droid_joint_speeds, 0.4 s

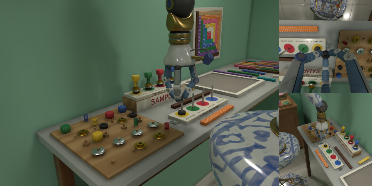R joints -17 17 -13 129 7 36 -73, 402 28 87, -1 0 -100, 32 95 0, 19, tips 0 -18 146, 16 9 146, -14 8 146. Torso joints 529. Base. Camera -80 468 314, 80 -51 -32, -54 -84 -4

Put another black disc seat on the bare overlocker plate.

[0.40, 0.16, -0.12, -0.24, 0.11, 0.09, -0.59, 0.97, 0.000, 0.000, 0.000, -0.003, 0.001, -0.001, 0.000, 0.000, 0.000, 0.000, 0.000, 0.000, 0.000]
